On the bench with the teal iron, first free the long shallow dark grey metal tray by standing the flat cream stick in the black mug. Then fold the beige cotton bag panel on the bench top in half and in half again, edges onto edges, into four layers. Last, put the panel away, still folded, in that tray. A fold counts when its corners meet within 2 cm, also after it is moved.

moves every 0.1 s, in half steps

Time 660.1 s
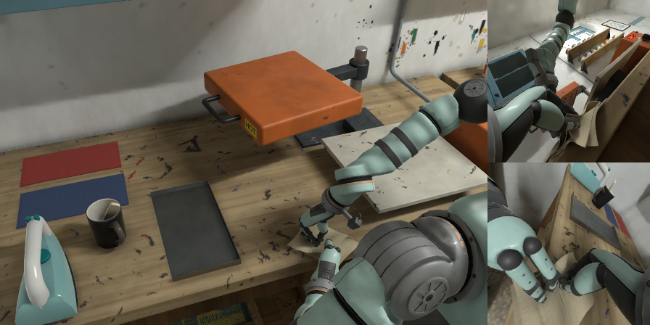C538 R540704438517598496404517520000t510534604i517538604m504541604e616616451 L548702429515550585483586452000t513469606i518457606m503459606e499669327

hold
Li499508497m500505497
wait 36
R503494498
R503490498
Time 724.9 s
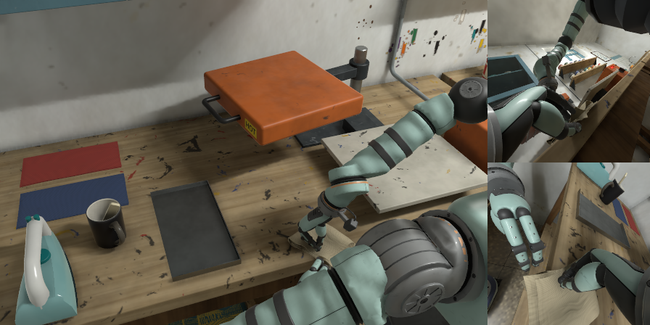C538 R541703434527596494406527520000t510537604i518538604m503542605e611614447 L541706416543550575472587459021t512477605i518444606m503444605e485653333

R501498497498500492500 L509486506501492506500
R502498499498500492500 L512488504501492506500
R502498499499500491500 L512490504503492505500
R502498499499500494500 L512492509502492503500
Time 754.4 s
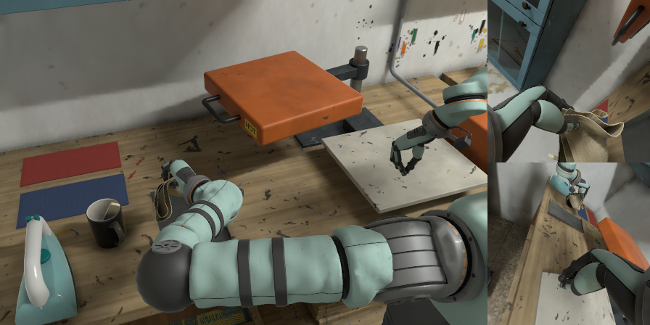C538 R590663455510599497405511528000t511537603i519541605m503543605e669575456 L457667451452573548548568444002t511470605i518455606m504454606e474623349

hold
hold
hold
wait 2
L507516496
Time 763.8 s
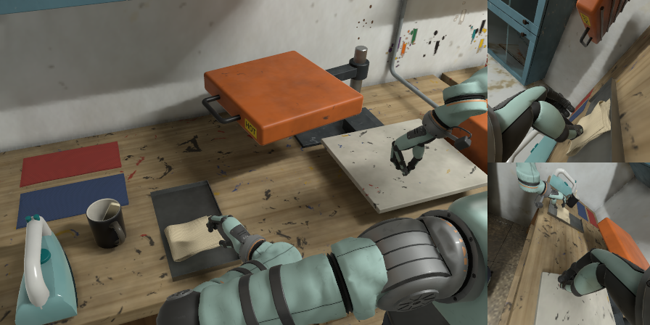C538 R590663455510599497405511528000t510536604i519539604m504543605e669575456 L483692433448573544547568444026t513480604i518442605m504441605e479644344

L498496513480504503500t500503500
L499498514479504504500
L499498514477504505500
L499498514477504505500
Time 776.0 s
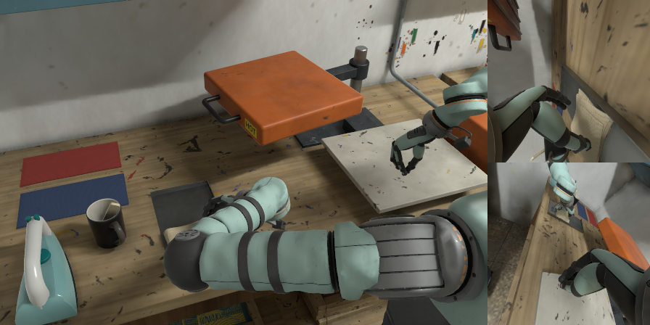C538 R590663455510599497405511528000t510536603i518540605m503543605e669575456 L479695444438577481532502405066t513500604i517422606m504422605e479638368

L493496493504498500500t500497500i500502500m500503500
L486496485508496498500t500495500i500504500m500505500
Ri500499500 L482496483510496496500t500495500m500505500
L482496483511496498500t500495500i500504500m500505500
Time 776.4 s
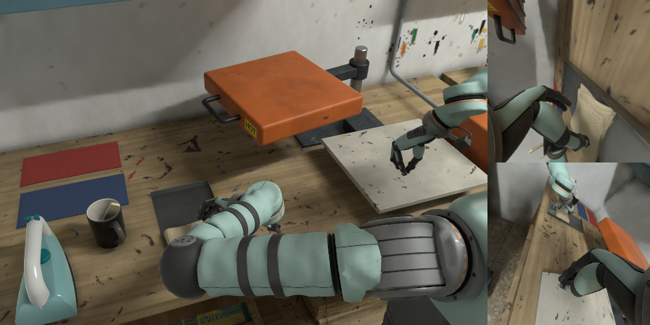C538 R590663455510599497405511528000t510536603i518541605m503543605e669575456 L476695441440579484534507406057t513496604i517425606m504426605e478637364

L482496483511494498500t500495500i500504500m500505500
L481496484511494498500t500495500i500504500m500505500
L481496484511496498500t500495500i500504500m500505500
L482496483511496498500t500495500i500504500m500505500
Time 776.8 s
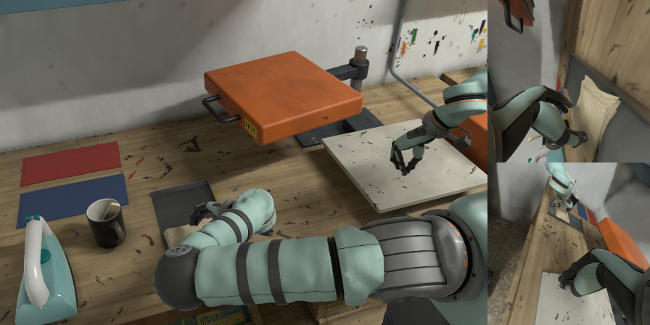C538 R590663455510599496405511528000t510536603i518541605m503543605e669575456 L471695438442581489538515409046t513490604i517430606m504432605e477636358

L482496483511494498500t500495500i500504500m500505500
L482496483512494497500t500496500i500504500m500505500
L483496484512496497500t500496500i500505500m500505500
L483496484511496498500t500496500i500505500m500505500
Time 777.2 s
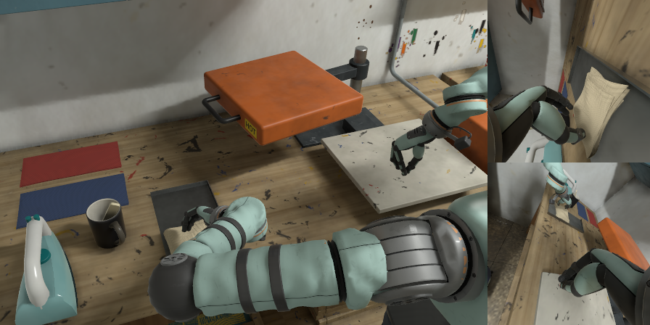C538 R590663455510599497405511528000t510536603i518541605m503543605e669575456 L467695435444583494542521412036t513485604i517435606m504438605e476634353

Ri499498499 L482496483511494498500t500496500i500506500m500505500
L483496484510496496500t500496500i500506500m500505500
L483496484510496496500t500496500i500506500m500505500
L483498484511494498500t500496500i500506500m500505500
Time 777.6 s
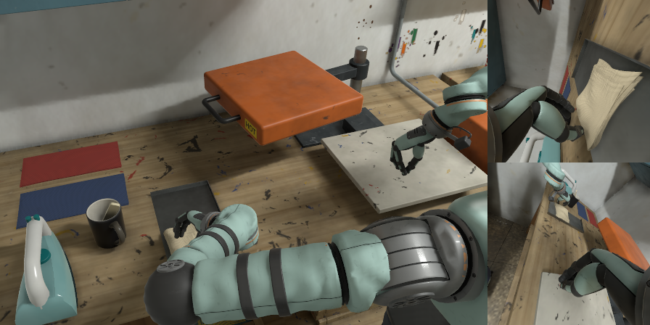C538 R590663455510599497405511528000t510536603i518540605m503543605e669575456 L463695432447585498546527415025t513481605i517442606m504445605e476632348

L486498485509494499500t500496500i500506500m500505500
L486498485509496499500t500496500i500506500m500505500
L487498487511496498500t500495500i500506500m500505500
L489498486511496498500t500495500i500506500m500505500
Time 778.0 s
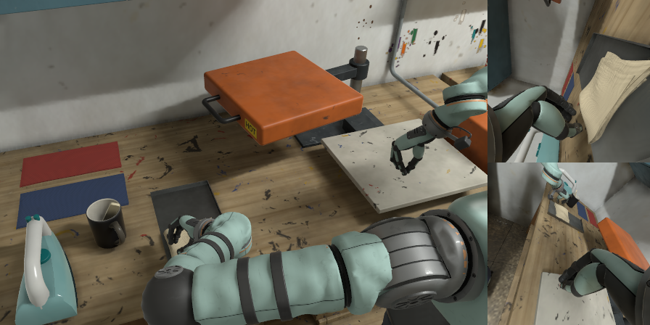C538 R590663455510599497405511528000t510536603i518540605m503543605e669575456 L459696429448585503549533419013t513476605i517450606m504451605e476631345

L489500486509496499500t500495500i500506500m500505500
Rt500502499 L487500487508496498500t499495500i500507500m500505500
L487500487508496498500t499495500i500506500m500505500
L489500486511496498500t500495500m500504500
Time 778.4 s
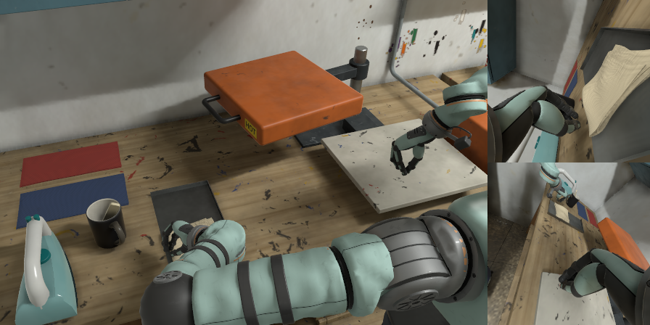C538 R590663455510599497405511528000t510535603i518540605m503543605e669575456 L456697426449586507552537423001t513470605i517457606m504456606e476630342

L489500486511496498500t500495500
L490500487509494499500t500495500
L490504487509496499500t500498499i500502499
L491508489508496498500t501489496i500508497m500504498
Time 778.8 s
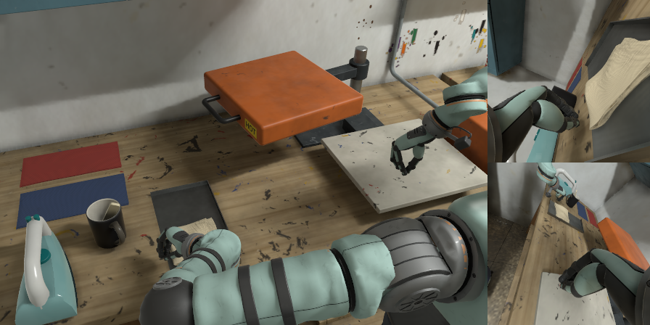C538 R590663455510599497405511528000t510535603i518540605m503543605e669575456 L454698424450586511555541427000t513467605i517457606m504458606e476630339

L498512492t503477488i498516492m500508495
L503516498t502483493i499512495m500505497
L504518500t501493498i499505498m500501499
L504514500t501501501i499501500m501499501
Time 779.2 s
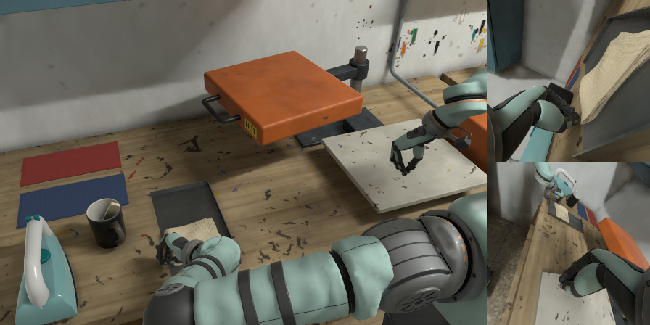C538 R590663455510599497405511528000t510535603i518540605m503543605e669575456 L453702423451586512556542429000t512464604i519459605m503460604e477633339

L504506500t501500500
hold
hold
L502496499i500502499
hold
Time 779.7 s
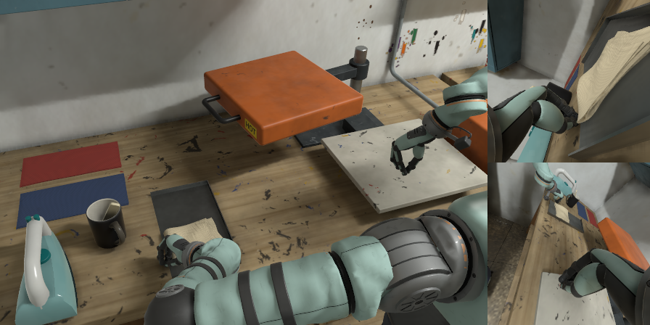C538 R590663455510599497405511528000t510535603i518540605m503543605e669575456 L453703424451586512556542429000t512465604i518458605m504459605e477634339

L504496500
L510496501
L514496503
L514496503i499503499m500502499
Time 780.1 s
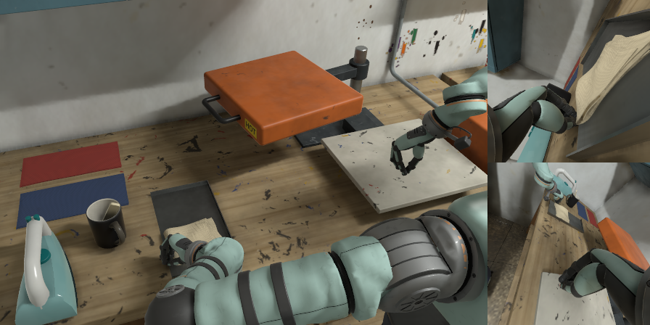C538 R590663455510599497405511528000t510535603i518540605m503543605e669575456 L455703424451586512556542429000t512465604i519458605m504459605e477635340

L514496503t502484493i498512495m500506497
L514496503t505471484i496521489m501511494
L514496503t506466478i496525485m501512493
L514496503m502512493
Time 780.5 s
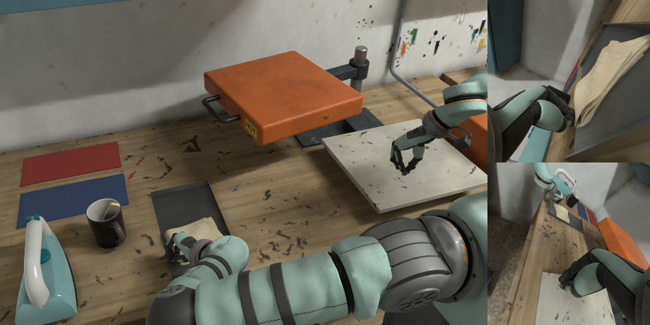C538 R590663455510599497405511528000t510535603i518540605m503543605e669575456 L458703425451586512556542429000t511459602i518463604m503461604e477636340

L511496503
hold
hold
Lt507470480i497521486
hold
Lm502513492
Li496522486
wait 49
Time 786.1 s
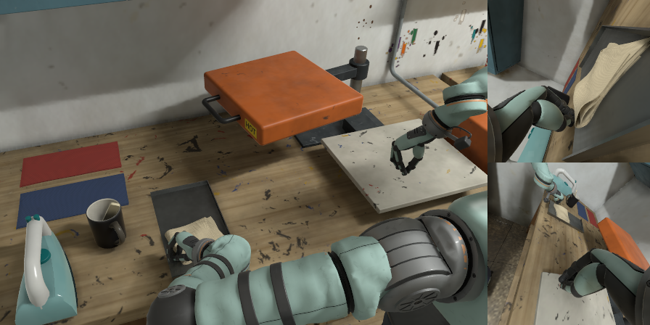C538 R590663455510599497405511528000t510535603i518540605m503543605e669575456 L458703425451586512556542429000t511458602i518464603m503461604e477637341

hold
hold
hold
hold
hold
hold
hold
hold
hold
hold
hold
hold
hold
hold
hold
hold
hold
hold
hold
hold
hold
hold
hold
hold
hold
hold
hold
hold
hold
hold
hold
hold
hold
hold
hold
hold
hold
hold
hold
hold
hold
Li496521486
hold
hold
hold
hold
hold
hold
hold
hold
hold
hold
hold
Rt500503499
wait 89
L504494500
L507490500
L507488500
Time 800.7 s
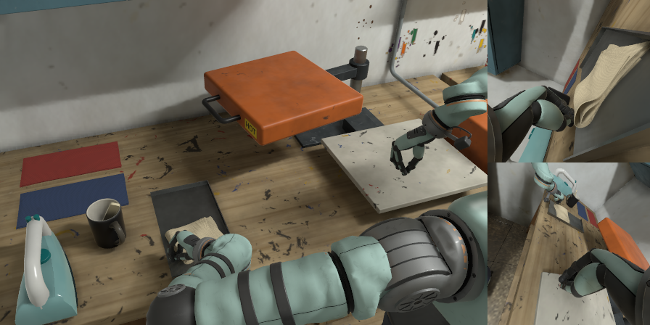C538 R590663455510599497405511528000t510535603i518540605m503543605e669575456 L459702426451586512556542429000t511458602i518464603m503461604e477636341

L508488502
L511490503
L511492503
L509492504
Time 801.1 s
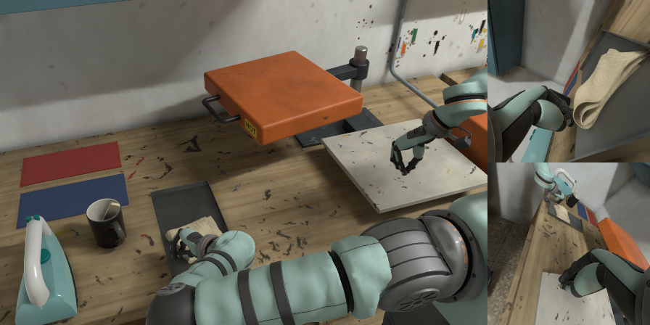C538 R590663455510599497405511528000t510535603i518540605m503543605e669575456 L460701426451586512556542429000t511458602i518464603m503461604e477636341

L508492502
L507494500
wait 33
Li496521486
hold
hold
hold
hold
hold
hold
hold
hold
hold
hold
hold
hold
hold
hold
hold
hold
hold
hold
hold
hold
hold
hold
hold
hold
hold
Rt501504499
hold
hold
hold
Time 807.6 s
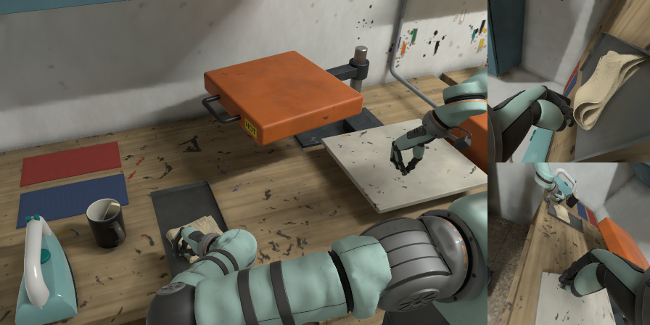C538 R590663455510599497405511528000t510536603i518540605m503543605e669575456 L461701427451586512556542429000t511458602i518463604m503461604e477636342

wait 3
Rt500503499
hold
L498496497t505477487i497515491m501507496
L490496495t502504501i500494502m499487502
L484494493t501535504i502468504m498465502
L483494492t501543503i502461502m500461501
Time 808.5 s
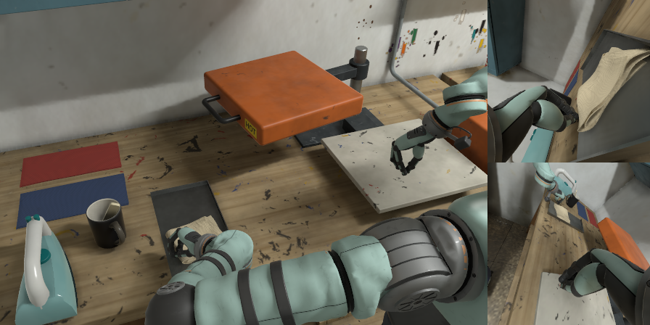C538 R590663455510599497405511528000t510536603i518540605m503543605e669575456 L459700426451586512556542429000t511464603i519454606m503449606e477635341

L484492493502498499500t502538501i500467500
L487486494503494498500i498481497m501486498
L491482496502490496500i498492498
L496480498502488496500
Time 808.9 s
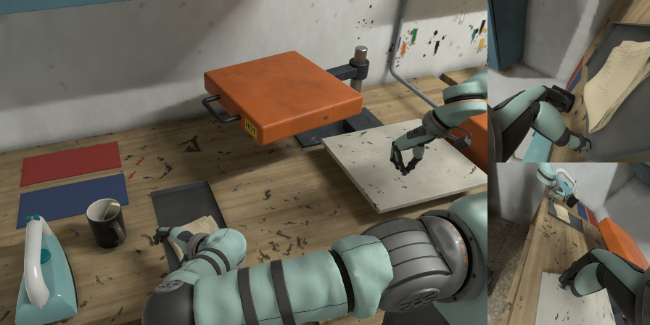C538 R590663455510599497405511528000t510536603i518540605m503543605e669575456 L456699425452587512559542431067t513500605i518422606m503420606e476633340

L500478500502488496500
L501478502502488496500
L500478500501486494500
L502478499501486494500
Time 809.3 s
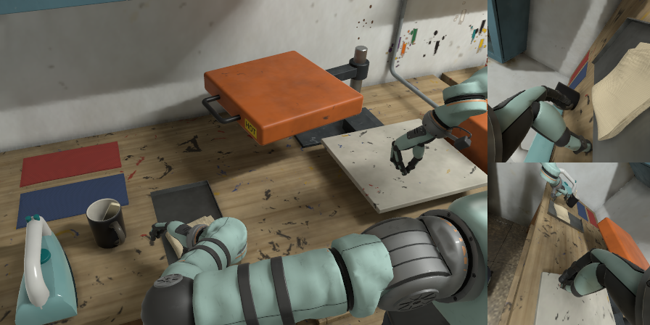C538 R590663455510599497405511528000t510536603i518540605m503543605e669575456 L455695425455589508568540439071t513502604i518420605m503419605e476631342

L504482500504484495500
Ri500499499 L508488502503480493500
L510492505504478491500
L513496506504476491500
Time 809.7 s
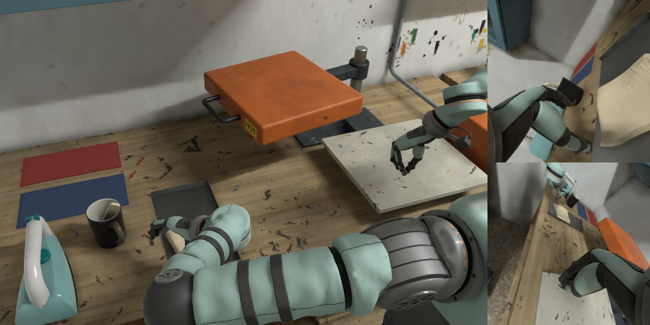C538 R590663455510599497405511528000t510536603i518541605m503543605e669575456 L456692426458591504577538449071t513502604i518420605m503419605e476632345

Ri500499500 L512498504504474491500
Rt500502499 L512498504504474491500
Ri500498500 L512496504505476492500
L515498505506476491500e508528521
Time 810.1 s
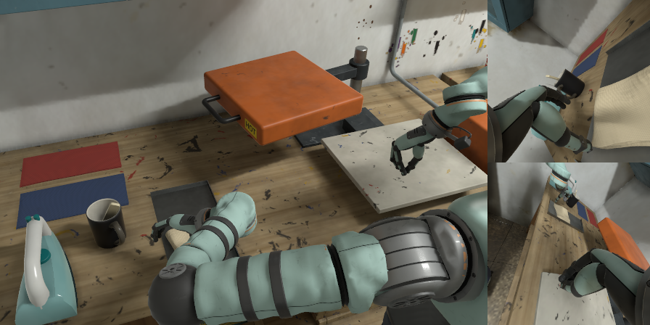C538 R590663455510599497405511528000t510536603i518541605m503543605e669575456 L459693427465594499589533468071t513502604i518420605m503419605e476636350

L513498506505474490500e510536520
L512498504504474491500e511534522
L512498504504474491500e511532522
L512496504504474491500e512528523
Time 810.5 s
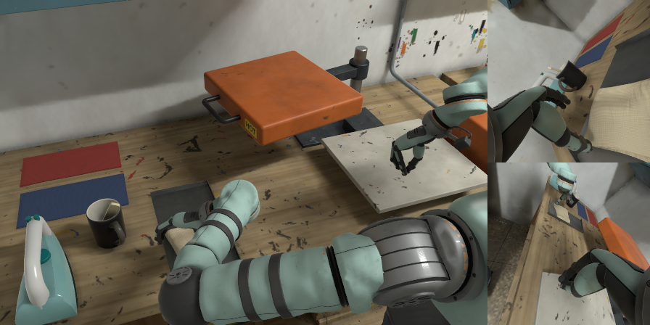C538 R590663455510599497405511528000t510536603i518540605m503543605e669575456 L461693428472596497595527486071t513502604i518419605m503419605e479643355

L512498504504476491500e512526523
L512498504506476491500e512524523
L512498504506474491500e512522523
L514496503504474491500e511520526
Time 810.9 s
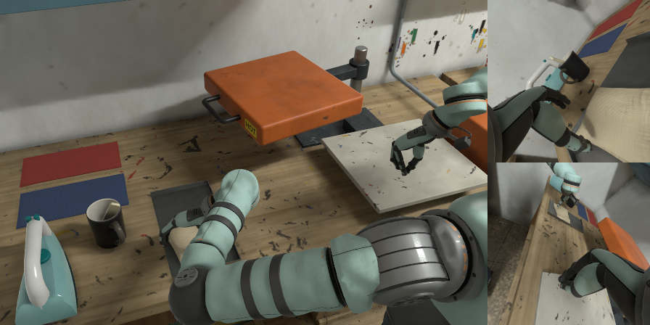C538 R590663455510599497405511528000t510536603i518540605m503543605e669575456 L464694429482598496598519508071t513502604i518419605m503419605e481648359

L514498503504476491500e510514527
L512498504504476491500
L512496504505474490500
L512498504505474490500
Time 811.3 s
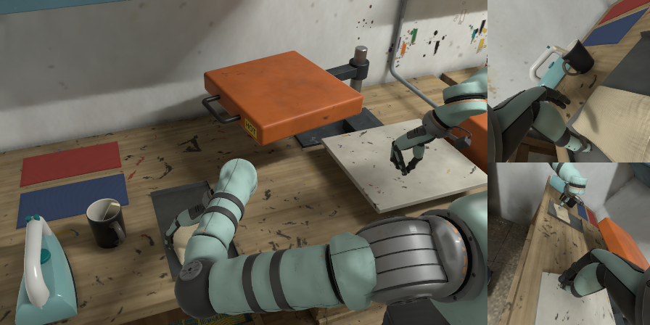C538 R590663455510599497405511528000t510536603i518540605m503543605e669575456 L467694430489599496596511525071t513502604i518419605m503419605e483650364

L512498504504476491500
Rt500503499 L514498503504476491500
L513498502505476492500
L509496504503480493500
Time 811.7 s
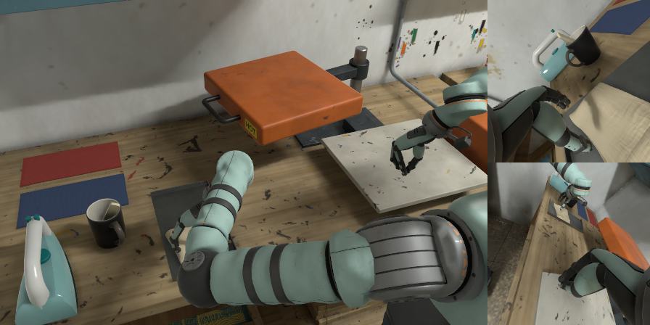C538 R590663455510599497405511528000t510536603i518540605m503543605e669575456 L470694432498600499589502546071t513502604i518419605m503419605e483649369

L506496501502488496500
L504496500
hold
hold
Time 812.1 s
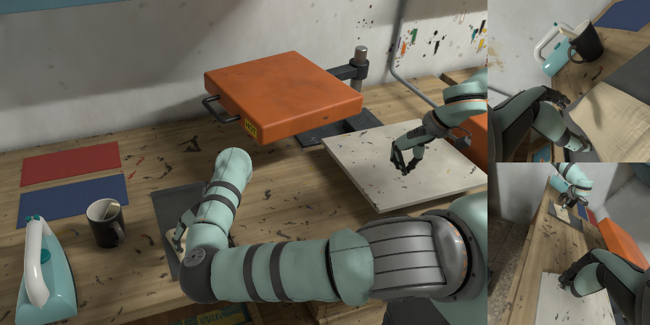C538 R590663455510599497405511528000t510536603i518540605m503543605e669575456 L470694432500600500586500550071t513502604i518419605m503419605e483649370

L504508500500498500500t500501500i500498500m500499500
L507518500500496500500
L507520500500496500500i500499500
L506516499500496500500
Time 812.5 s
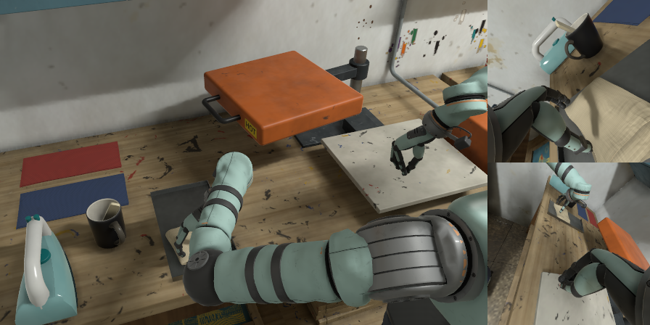C538 R590663455510599497405511528000t510536603i518540605m503543605e669575456 L471698433500600500585500552073t513503604i518418605m503418605e485651371

L504512500
L503508498
L504504500
L508502502
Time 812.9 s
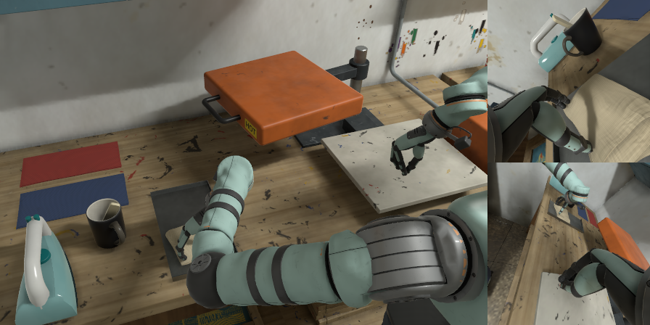C538 R590663455510599497405511528000t510536603i518540605m503543605e669575456 L471701433500600500585500553073t513503604i518418605m503418605e486653371

L509500504
L509496504
L509496504
L508496502
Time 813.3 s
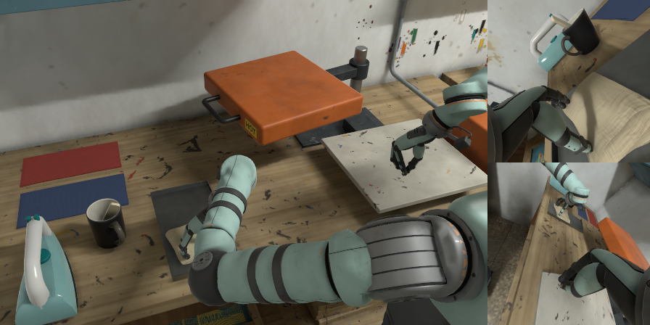C538 R590663455510599497405511528000t510536603i518540605m503543605e669575456 L473701434500600500585500553073t513503604i518418605m503418605e487654372

L507496500
hold
L502496499
hold
Lt500503500i500498500m500497500
L501496497t500505500i500495500m500494500
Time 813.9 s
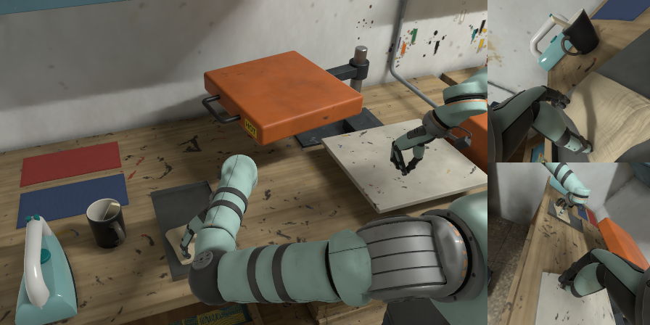C538 R590663455510599497405511528000t510536603i518540605m503543605e669575456 L474701434500600500585500553074t513504604i518417605m503418605e487654373

L497496495499500503500
L495496496
L498496497499500503500t500501500
hold
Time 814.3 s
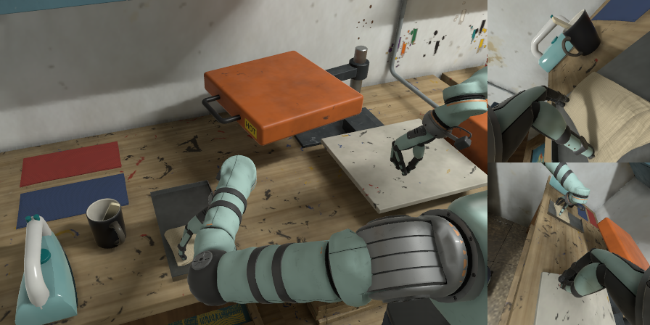C538 R590663455510599497405511528000t510536603i518540605m503543605e669575456 L473701433498600499585502553081t513508604i518413605m503412605e486653372

L502498499498500501500
L502500499498500501500
L502500499499500503500
hold
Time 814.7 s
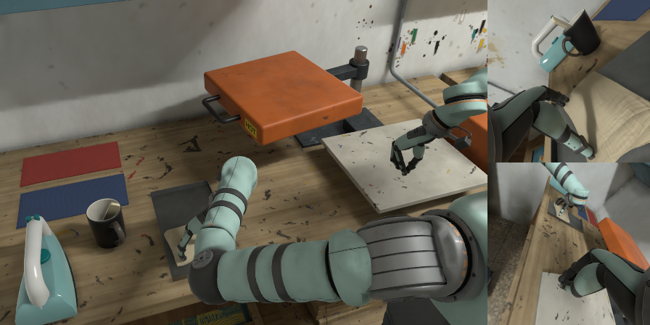C538 R590663455510599497405511528000t510536603i518540605m503543605e669575456 L472702433497600498585503553081t513509604i518413605m503412605e487653373

L502498499499500503500
L503500498
Rt500504500 L503500498498500501500
L502500499498500501500
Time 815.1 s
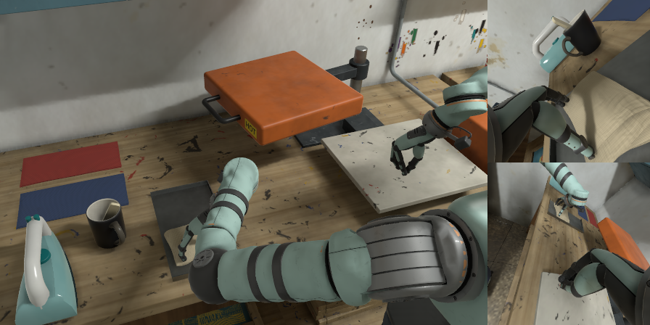C538 R590663455510599497405511528000t510536603i518540605m503543605e669575456 L472702433496600497585505553081t513509604i518413605m503412605e487653373

L502498499499500503500
Rt500503499
Rt500502499 L502498499
hold
hold
hold
Rt500503499
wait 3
Lt500501500
hold
hold
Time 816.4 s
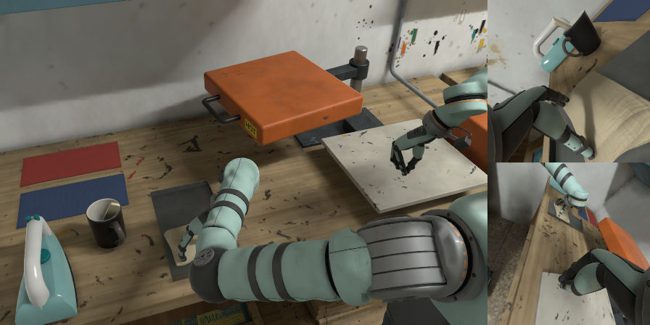C538 R590663455510599497405511528000t510536604i518540605m503543605e669575456 L472703433495600497585506553081t513509604i518413605m503412605e487653374

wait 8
Lt500499500
hold
hold
hold
hold
hold
hold
hold
Lt500499500
hold
hold
hold
Lt501498500
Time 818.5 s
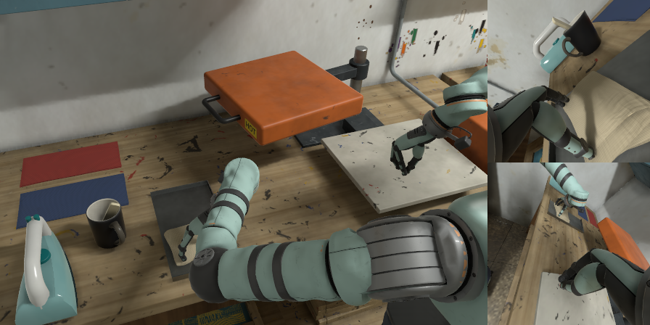C538 R590663455510599497405511528000t510536604i518540605m503543605e669575456 L472703433495600497585506553081t513509603i518413605m503412605e487653374

Lt501496500
Lt501496500
hold
Lt500498501
Lt500498501
hold
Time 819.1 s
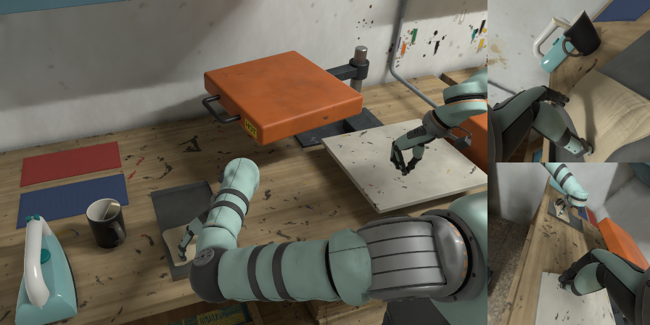C538 R590663455510599497405511528000t510536604i518540605m503543605e669575456 L472703434495600497585506553080t513505604i518413605m503412605e487653374

Lt500499500
hold
hold
hold
hold
hold
hold
hold
hold
hold
hold
hold
hold
hold
hold
hold
hold
Lt499499500
hold
hold
hold
hold
hold
Lt500499500
hold
hold
hold
Lt501499501
hold
hold
Lt501500500
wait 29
Lt500498500i500495498m500495499
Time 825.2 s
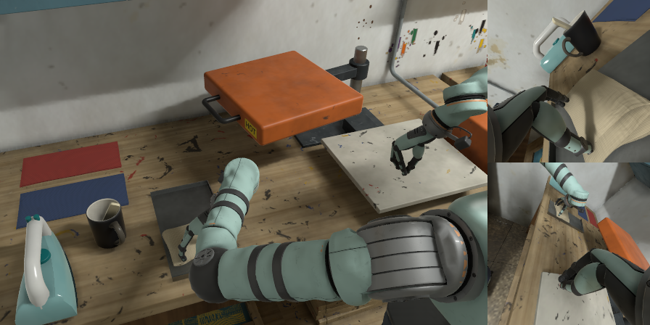C538 R590663455510599497405511528000t510536604i518540605m503543605e669575456 L472703433495600497585506553079t513504604i518413605m503412605e487653374

Li501488494m500484496
Li501487494
Li502487493m500488496
Lm500492498
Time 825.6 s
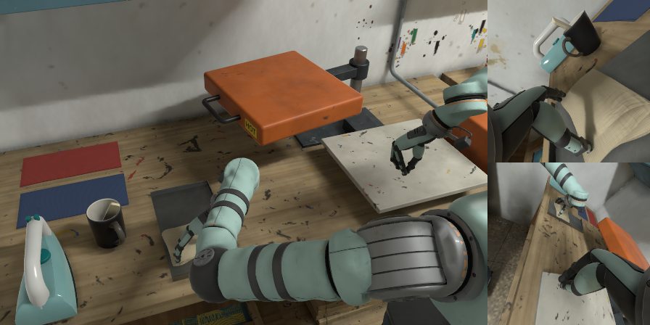C538 R590663455510599497405511528000t510536604i518540605m503543605e669575456 L472703434495600497585506553081t513503604i519400599m503397602e487653374

hold
Li500499499
hold
hold
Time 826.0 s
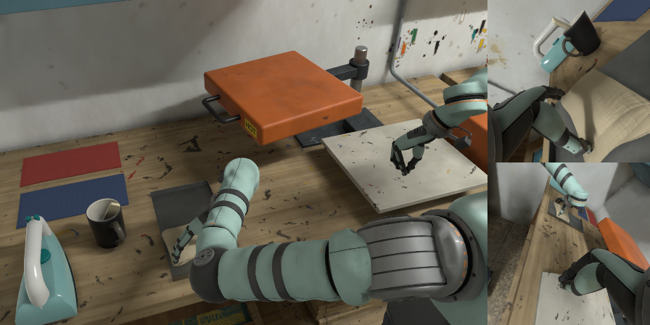C538 R590663455510599497405511528000t510536604i518540605m503543605e669575456 L472703433495600497585506553081t513503604i520396596m503392601e487653374

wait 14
Rm500499499
hold
hold
hold
L504498500
L507498500
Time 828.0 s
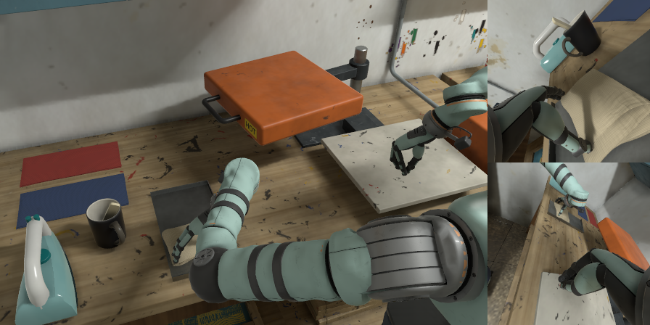C538 R590663455510599497405511528000t510536604i518540605m503543605e669575456 L473703434495600497585506553081t513503604i520396596m503392601e487653374

L508496502
Rm500498499 L508492502
L506490499
L503488498
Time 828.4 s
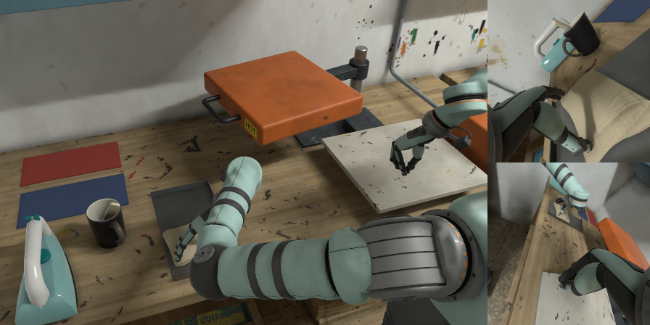C538 R590663455510599496405511528000t510536604i518540605m503543605e669575456 L474702434495600497585506553081t513502604i520396596m503392601e487652374

L502484499
L502484499
hold
hold
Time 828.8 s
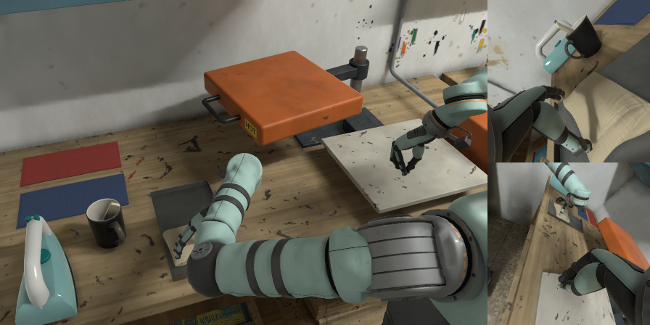C538 R590663455510599497405511528000t510536604i518540605m503543605e669575456 L474700434495600497585506553081t513502604i520396596m503392601e486651374

hold
L498496497t499498501i498525509m501524505
L491496494501500497500m501530505
L488496491502500496500t500491501i498521507m500517503
Rt500503499 L489494493502500496500t500499500m500502500
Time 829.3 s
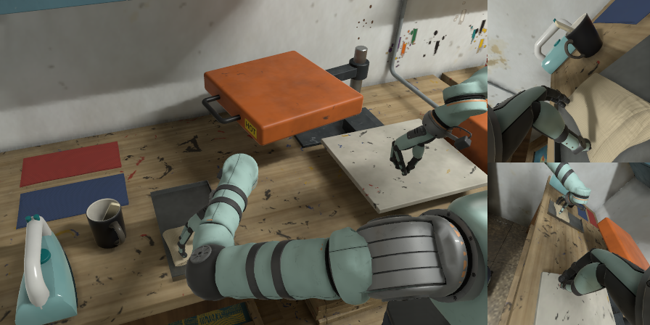C538 R590663455510599496405511528000t510536604i518540605m503543605e669575456 L472700433496600497585505553072t512501605i518417604m504415606e486651373

L489494493m500501500
L489496493503500498500m500504500
L489496493
L490496492501500497500m500504500
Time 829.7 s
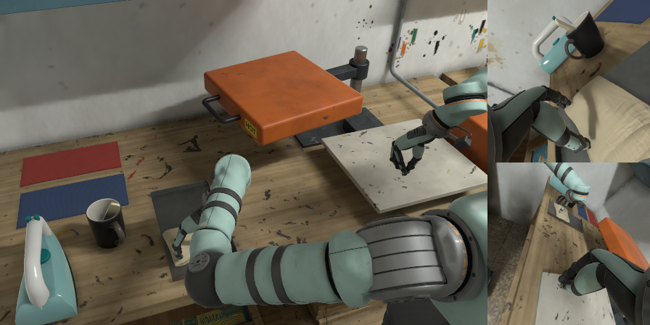C538 R590663455510599497405511528000t509536604i518540605m503543605e669575456 L469699432499600499585501553067t512500605i517422606m504418606e485653370

L495496496501500497500t501488501i500506501m500503500
Lt501475499i500514500m500507500
Lt500499500i500498500m500501500
Lt500510499i500493499
